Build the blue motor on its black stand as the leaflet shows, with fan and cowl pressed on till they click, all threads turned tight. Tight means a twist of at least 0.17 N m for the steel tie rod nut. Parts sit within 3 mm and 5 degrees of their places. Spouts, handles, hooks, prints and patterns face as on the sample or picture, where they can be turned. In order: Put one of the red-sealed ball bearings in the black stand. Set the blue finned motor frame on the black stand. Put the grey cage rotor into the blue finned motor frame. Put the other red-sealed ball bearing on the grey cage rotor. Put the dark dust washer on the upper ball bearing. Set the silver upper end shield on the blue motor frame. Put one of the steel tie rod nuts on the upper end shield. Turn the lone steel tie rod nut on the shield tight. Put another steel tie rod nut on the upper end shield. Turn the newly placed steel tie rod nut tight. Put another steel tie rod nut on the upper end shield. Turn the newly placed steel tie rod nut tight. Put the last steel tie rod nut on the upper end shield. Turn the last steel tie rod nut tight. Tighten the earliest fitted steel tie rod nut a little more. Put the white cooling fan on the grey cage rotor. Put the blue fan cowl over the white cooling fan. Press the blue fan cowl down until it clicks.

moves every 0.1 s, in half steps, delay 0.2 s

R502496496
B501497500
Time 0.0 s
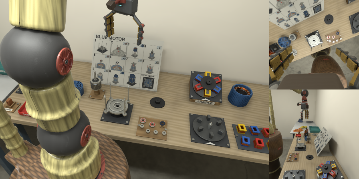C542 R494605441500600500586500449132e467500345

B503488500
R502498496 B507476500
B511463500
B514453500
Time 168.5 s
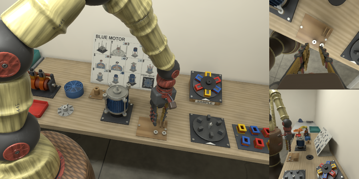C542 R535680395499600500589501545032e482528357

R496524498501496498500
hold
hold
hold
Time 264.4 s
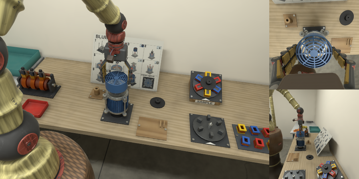C542 R486653429500600500599500485105e450513359

R499508497
hold
hold
hold
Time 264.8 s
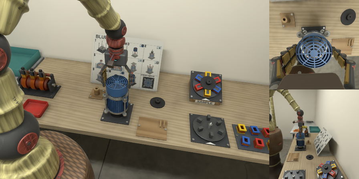C542 R486656429500600500599500485105e451514361

hold
R502500501
R502504501
R503508499
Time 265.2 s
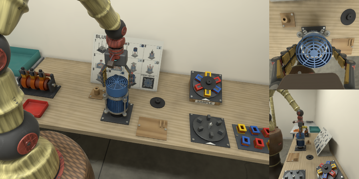C542 R486656429500600500599500485105e451514361

R501508498
R501508498
R499508497
R500508496502502501500
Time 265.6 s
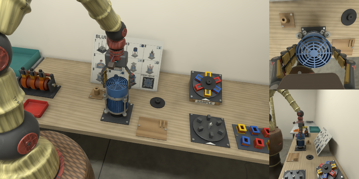C542 R486659430500600500599500485105e452515363

R502508496
R500510496
R500514496497500501500
R500518496
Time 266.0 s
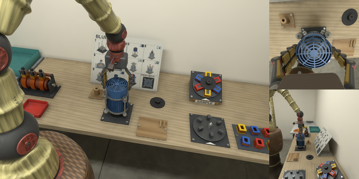C542 R486660430500600501599500484105e452516363

R499522493
R499526493
R499532493
R499536493
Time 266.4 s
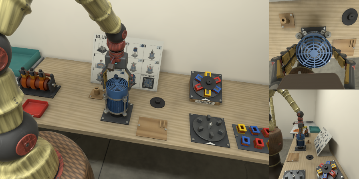C542 R486660430500600501599500484105e453516364

R498538492
hold
hold
hold
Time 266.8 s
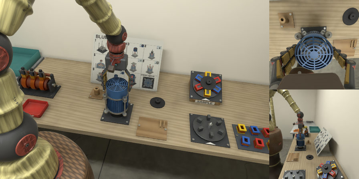C542 R486662430500600500599500485106e453517365

R499514493
R500506496
R500502496
R500498496500500500511
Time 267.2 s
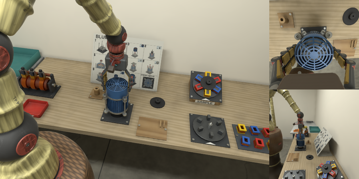C542 R486662430500600500599500484105e453517365

hold
hold
hold
R502496496
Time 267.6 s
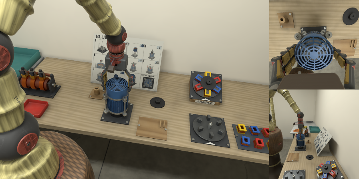C542 R486662430500600500599500484105e453517365

hold
hold
R499490497
R499482497
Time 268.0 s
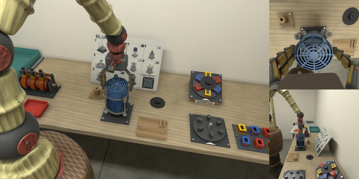C542 R486662430500600500599500484116e453517365

R499470497
R500462496
R502458496
R502460496
